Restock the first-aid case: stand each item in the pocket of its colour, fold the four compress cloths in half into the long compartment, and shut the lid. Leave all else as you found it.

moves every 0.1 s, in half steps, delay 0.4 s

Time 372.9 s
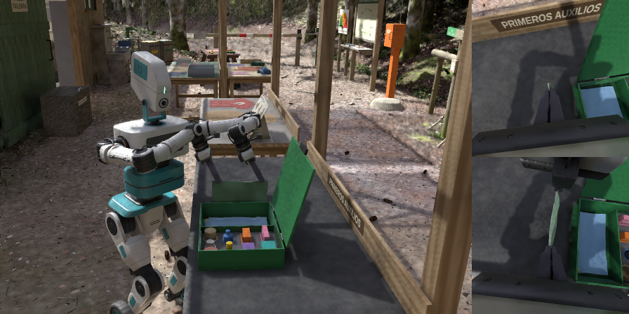C519 R483688710541591502504501400002e413640648 L533688712545589502503501400002e523635783

R486512443 L485512445
R493516436 L493516436
R499520435 L499518435
R502520440 L503520438
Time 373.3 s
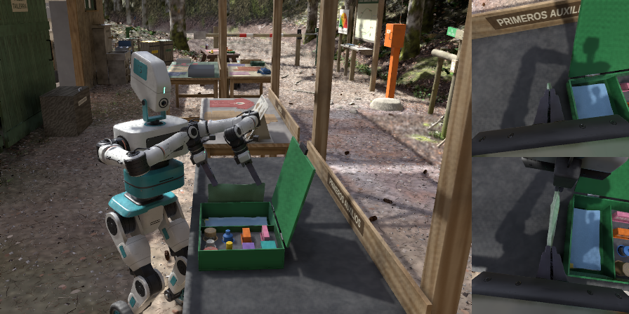C519 R478689702543590502505500400002e406641643 L528688704545589502504500400002e522632775

R504520442 L504522442
R502520441 L502520441
R503522446 L503522446
R502522454 L504522454
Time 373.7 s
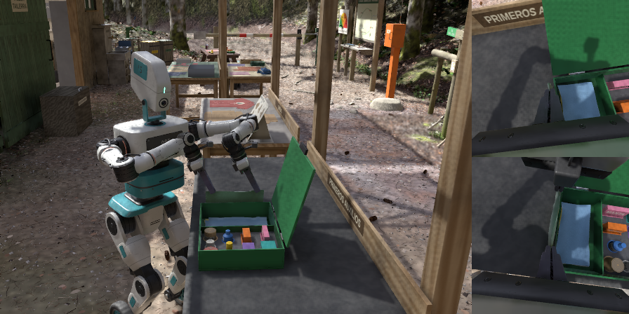C519 R477692688542591502505500400002e397645636 L526692691545589502505500400002e518632763

R503524462 L503522460
R502524464 L502524464
R502524466 L502524466
R502524466 L501524468
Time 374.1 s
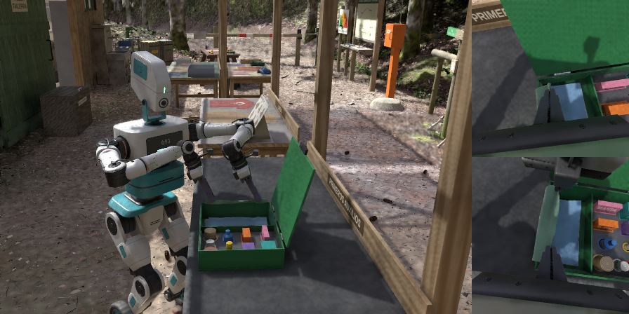C519 R478697676542591502505500400002e389648633 L527697678545589502504500400002e514635751

R502526466 L502524466
R501526468 L502526466
R501526468 L501526468
R501524468 L501524468
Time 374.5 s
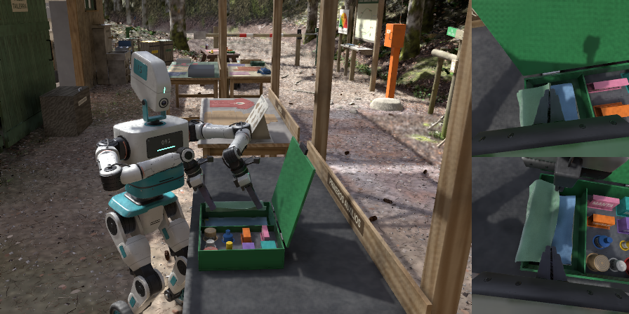C519 R478702668542591502505500400002e385652631 L527702671545589502504500400002e510638744

R501522470 L501522470
R500520474 L500522474
R502518478 L502518476
R502518478 L502518478
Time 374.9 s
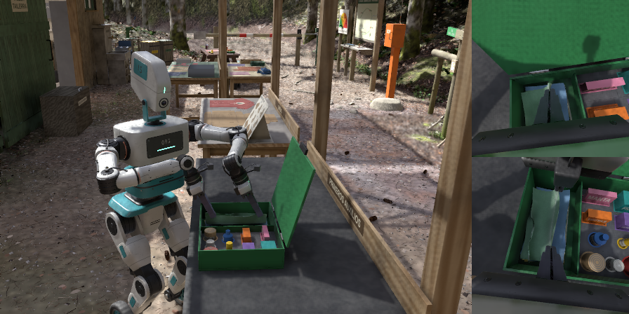C519 R478708661542591502505500400002e382655631 L528708663545589502504500400002e505642737

R500518478 L501518480
R499518480 L499516480
L500510488
R500502498 L501504496
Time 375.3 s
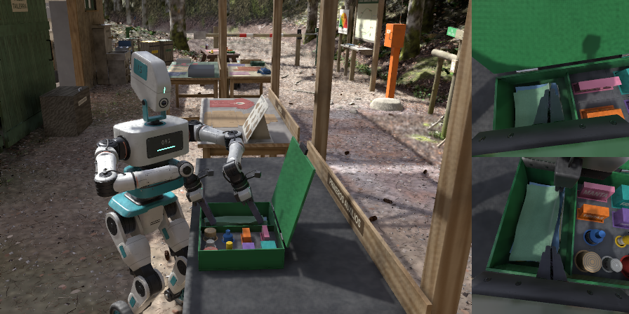C519 R479712655542591502505500400002e380657630 L528712658545589502504500400002e500645732

hold
R500500500
R500500500500500500522 L500500500500498500522
hold
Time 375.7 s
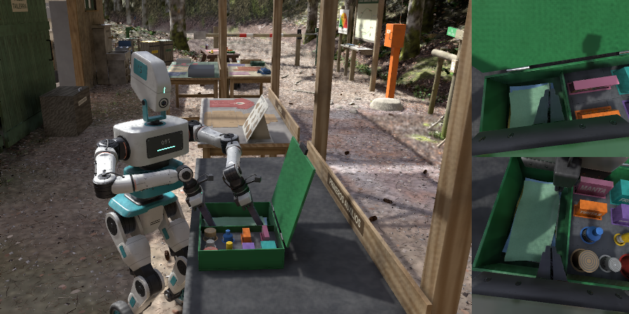C519 R479715652542591502505500400002e378659630 L528715654545589502504500400002e496648728

hold
hold
hold
hold
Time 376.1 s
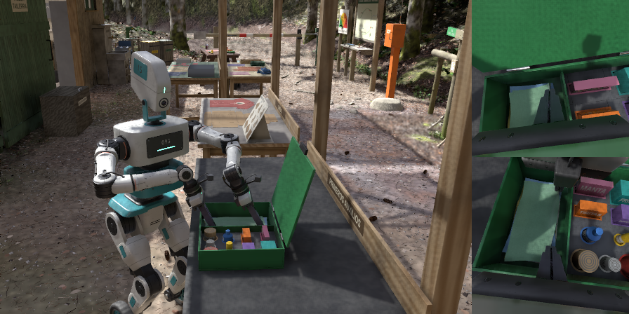C519 R479715652542591502505500400002e378659630 L528715654545589502505500400002e495648728

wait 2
R498484502 L496482501500502500500
R493466503502500502500 L493464503
R491454507501500504500 L491452507500500502500
R490450512 L490450512501500504500
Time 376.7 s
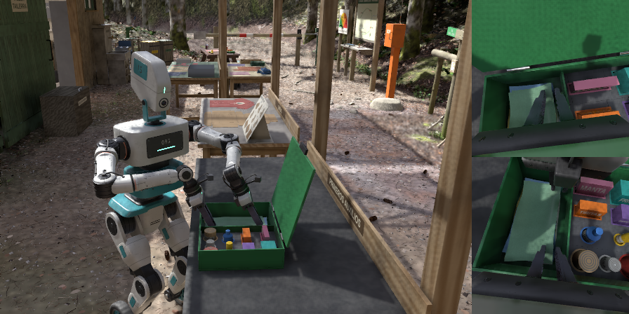C519 R479715652542591502505500400024e378659630 L528715654545589502505500400024e495648728

R491446519499500504500 L491448517501500504500
R491444519499500504500 L490444521499500504500
R492442521499500504500 L490442521499500504500
R492446521499500504500 L492448521501500504500
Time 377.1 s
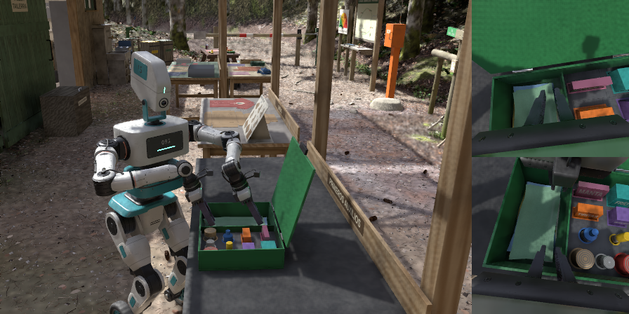C519 R477709653541591502505500400024e378655630 L527709655545589502504500400024e497644729

R496468513 L496468513
L499490504
R500500498
hold
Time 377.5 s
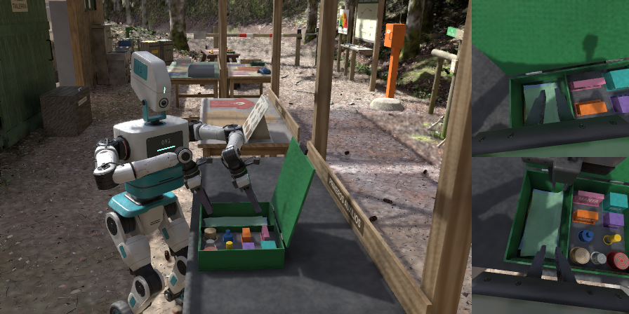C519 R475697657539592502504500400024e380649630 L525696659542591501504500400024e500637733

hold
hold
R483494493502506500500 L496480510491490507505
R468486486504510503500 L493462519481480515509
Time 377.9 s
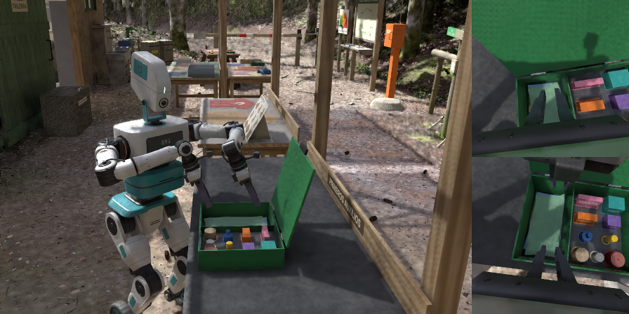C519 R475692659538593502505500400024e382647630 L524692661541591502504500400024e501635735

R462480483506510503500 L492452523479476517500
R462482483506512503500 L492454521479476519512
R461484481504512503500 L494454521479476519500
R462482483504512503500 L494454521481476517504
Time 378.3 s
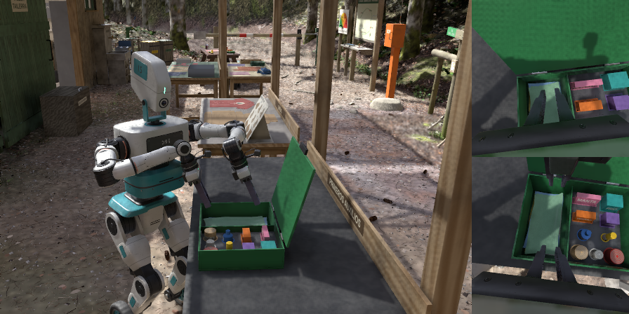C519 R472692658537593501502501400024e380647630 L524689662538593500509496401024e502634736

R464482486506512503500 L492454521481476517500
R462482483506512503500 L492454521480476519505
R463484481504512503500 L494454521479476519500
R463486479504512503500 L495454519479478517504
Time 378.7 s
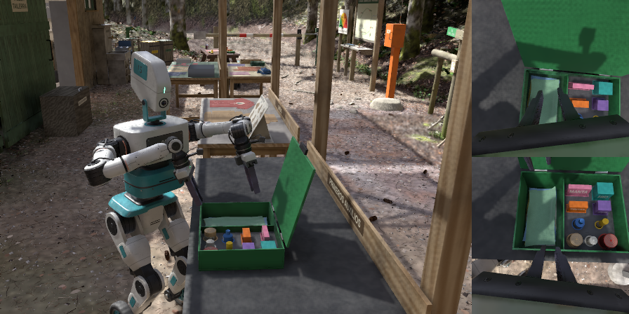C519 R464687654536593501493504400024e373645628 L522679667526596490529482406041e509631746

R463490477506512503500 L497452518481478517500
R464492475506514503500 L501452516481476517500
R466496472504514503500 L504452515479476519500
R469500470504514503500 L508450514479478519500
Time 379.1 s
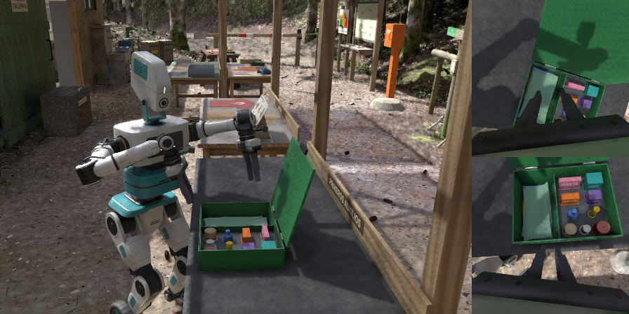C519 R456684650535594501484508402024e365644628 L521669672516596478548473416050e515629756

R469502468506516503500 L510450512481478517500
R469502466506516503500 L512450512481476517500
R470504464503514505500 L514448513479476517500
R469504466503514505500 L516448511479476517500
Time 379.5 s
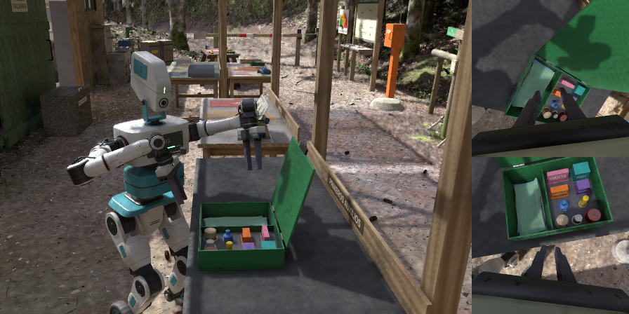C519 R448682644533594501473511404024e358644628 L521658675508593465566469431050e518628765

R469504468506516503500e471494505 L514448511479478519500
R469502466506516503500 L514448511479478519500
R471502467504516503500 L516448511479476517500
R471504469504514503500 L518448511479476517500
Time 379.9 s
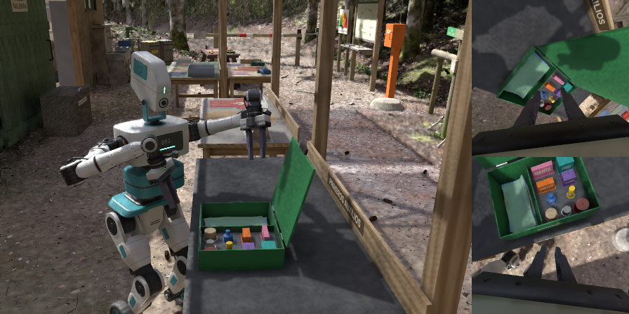C519 R441683637531595501462513408024e351645628 L524647678504588452581469450050e520628773

R469504466504514503500 L516446511479476517500
R469502466503514505500 L516448511481476517500
R469502468505516505500 L519450509481478517500
R469504468506516503500 L526454504479478517500
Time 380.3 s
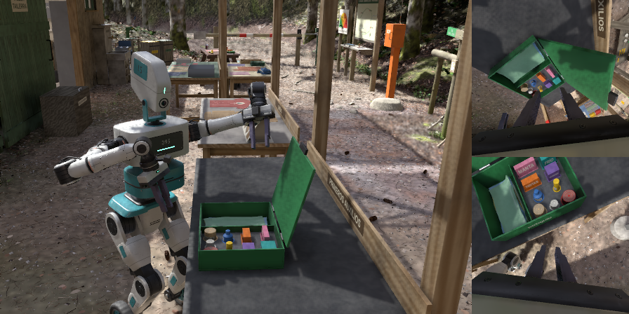C519 R434683630529596501451516414024e345645629 L527635680502579439592474470050e521628780

R469504466504514503500 L536462494479476517500
R473502469504514503500 L546470482479476517500
R483502481 L558480469479476517500
L565486463479476517500
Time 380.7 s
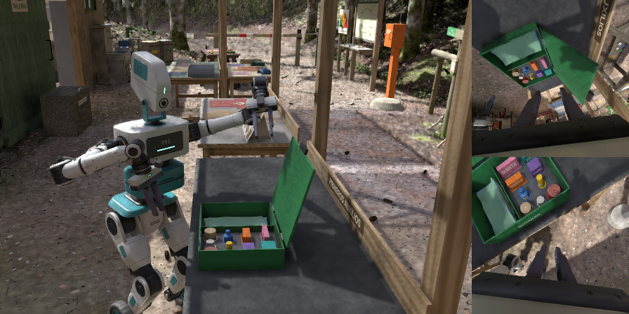C519 R427684623527596502441518421024e340645630 L532624682504569428598484490050e522628785

L568490459479476517500
L568490459479476517500
L570490459477476516500
L565490463479478515500
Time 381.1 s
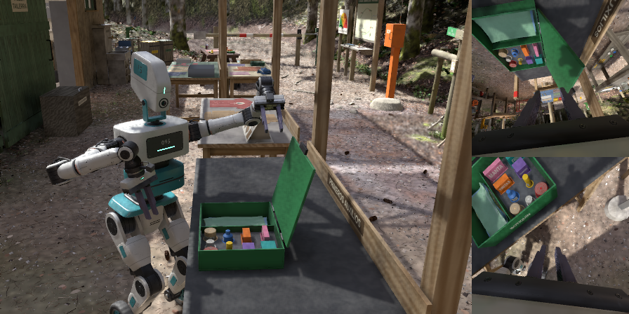C519 R423685618526597502435519426024e337646631 L543618678510558419599497510050e522629786

L540494479486486508500
L514498492
L502498500
hold
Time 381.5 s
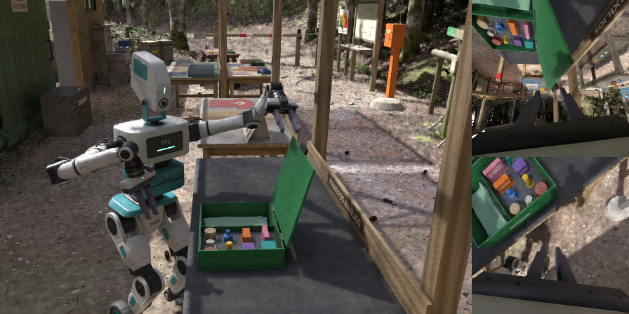C519 R423685618526597502435519426024e336646631 L558616669518546413596513526050e522631782

hold
hold
L506510479502500502496
L511520457502500502492
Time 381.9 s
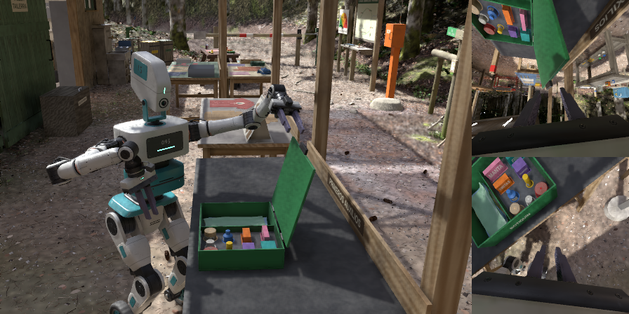C519 R423685618526597502435519426024e336646631 L561615667520543412594516530050e522632780

L511528445
L511528445
L511524449
L512524453500500498492
L511522459
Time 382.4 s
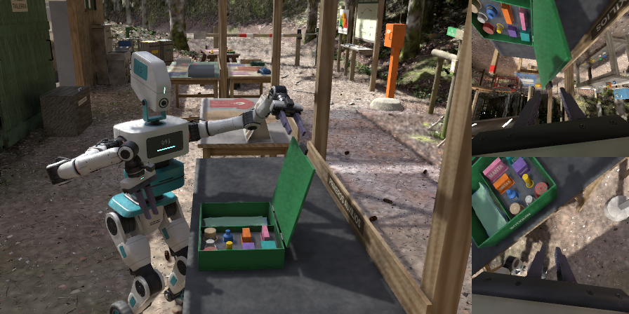C519 R423685618526597502435519426024e337646631 L562617662520544413594517530050e522632775

L508516467498498500492
L506510475
L505508483
L502504490500500500500
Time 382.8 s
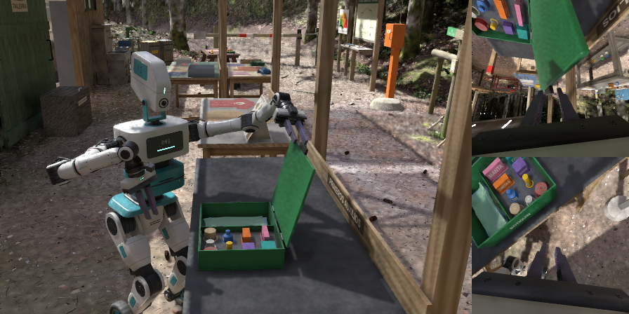C519 R423685618526597501435519426024e337646631 L565623651519544413594517529034e519632765

hold
hold
hold
hold
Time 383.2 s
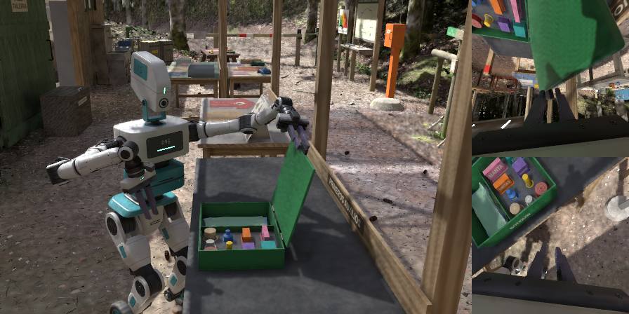C519 R423685618526597502435519426024e337646631 L566626645520544412594517530026e517632760

L498498502
L494498501500502498500
L490496500499502496500
L490496498499502496500
L488496498501502496500
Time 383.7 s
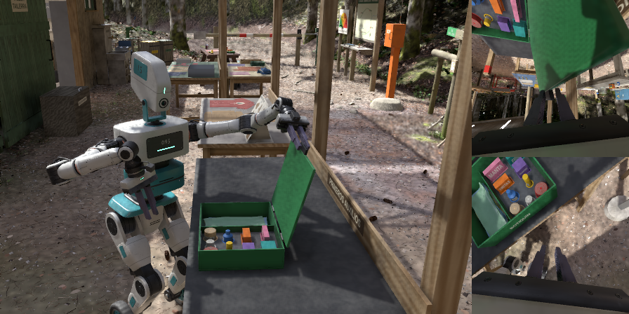C519 R423685618526597502435519426024e337646631 L566626645520544412594517530026e517632759

L486496498501502496500
L486498500501502496500
L488498500
L490498500499502496500
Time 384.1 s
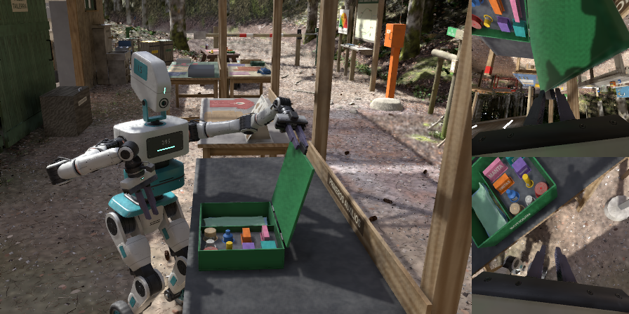C519 R423685618526597502435519426024e337646631 L564625645520543412595514529026e518633761

L490496498
L488498498500500498500
L486498498501502496500
L488498500
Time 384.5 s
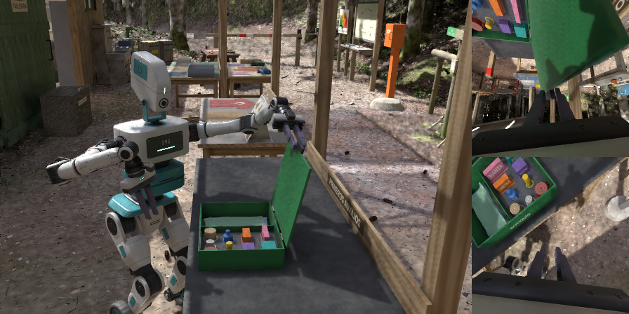C519 R423685618526597502435519426024e337646631 L561625645520543412595512528026e518633762

L490498500498502498500
L488498500499502496500
L488498500
L490498498500500498500e501492506
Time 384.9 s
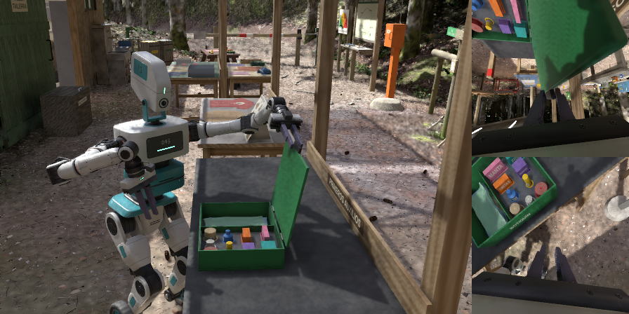C519 R423685618526597502435519426024e337646631 L559624644521542412596509527026e519633763

L496500499500500498500
hold
hold
L488498498501502496500
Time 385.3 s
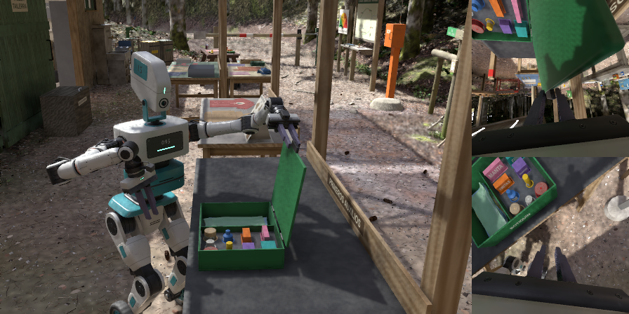C519 R423685618526597502435519426024e337646631 L557624644521541411596507526026e519634765

L476496498501504494500
L466494498501504492500
L462494497500504488500
L456496498500506486500
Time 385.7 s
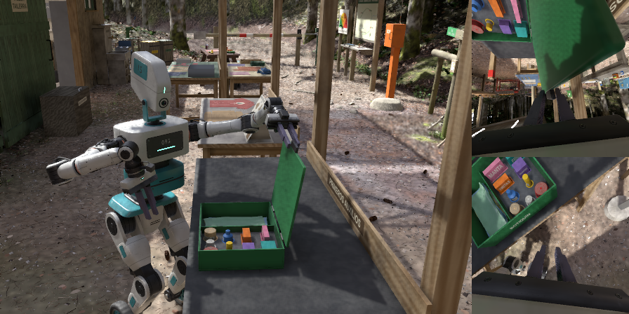C519 R423685618526597502435519426024e336646631 L556624644521541411596506526026e520633766

L452498498500506486500
L448500497501506484500
L444502496501508484500
L442504496501508484500
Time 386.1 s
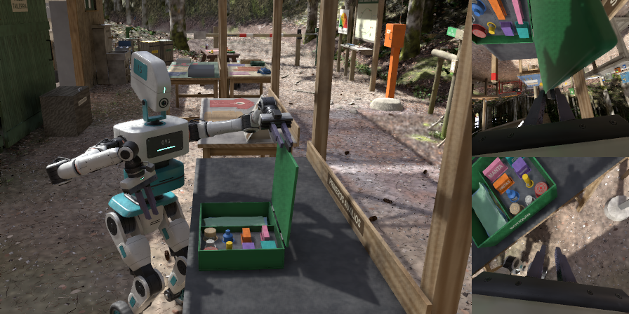C519 R423685618526597502435519426024e336646631 L549622644521539411597498522026e520633768

L442506496501508484500
L443508498501508484500
L445510499503508482500
L446514497503506482500
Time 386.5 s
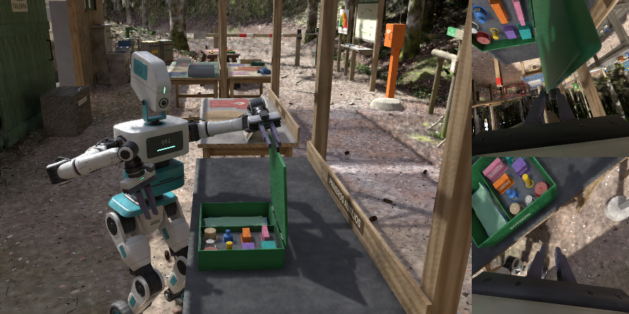C519 R423685618526597502435519426024e336646631 L537623643521537410598486517026e521633770

L444516496503506484500
L446518497503508484500
L448518497503508482500
L448520497503506482500
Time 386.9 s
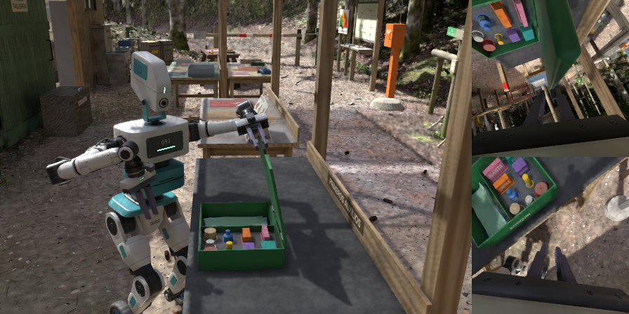C519 R423685618526597502435519426024e336646631 L524624643521535409596473512026e521633771

L448524497503506484500
L448526497505508485500
L450528497505508483500
L452528498505506483500e494492487
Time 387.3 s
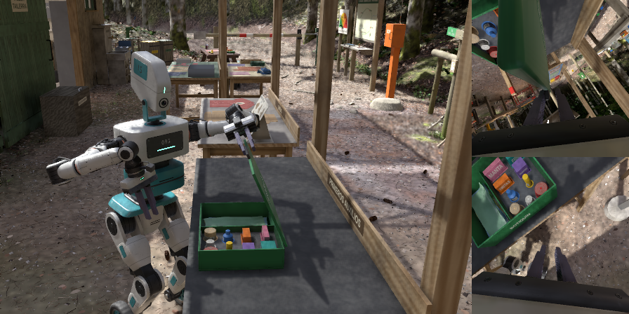C519 R423685618526597502435519426024e336646631 L512628642521534408592460507026e521633770

L454530498505506483500
L454532498505506483500
L456534498505506485500
L456536498505506485500
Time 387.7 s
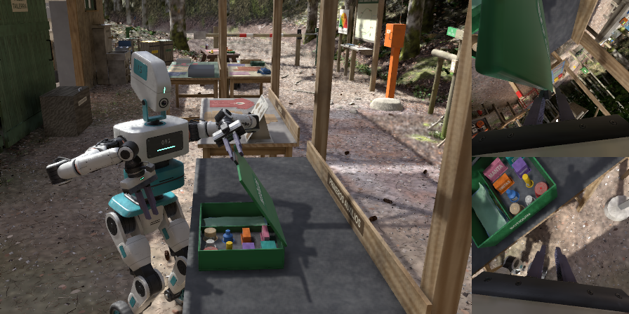C519 R423685618526597502435519426024e336646631 L501634642521534408586449501026e520633768

L458538499505506483500
L458540499507508483500
L462540499507506485500
L461542501507506485500
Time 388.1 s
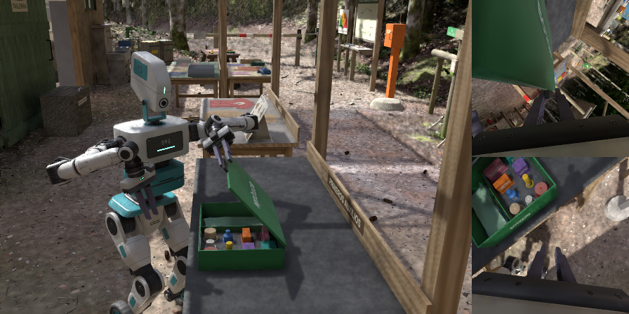C519 R423685618526597502435519426024e336646631 L491641641521534409579438495026e519633764

L464544500507506483500e490496478
L465546500509506483500
L467544500509506483500
L469548501509506485500
